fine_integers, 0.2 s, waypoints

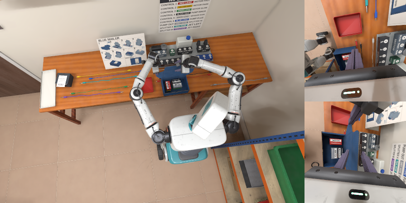R 579 5 1078, 41 23 -88, 91 -10 39, 50. L 592 163 986, 1 -12 -99, 100 -1 1, 2. Base. Camera -64 293 2217, 32 -4 -95, -14 -99 0
57912,501,107826,21393,20223,7118,4987,59242,16312,98606,21665,21432,-1213,187,0,0,0

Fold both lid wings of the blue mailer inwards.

56781,484,107826,21394,20237,7115,4987,59221,16332,98616,21686,21473,-1157,0,0,3,2
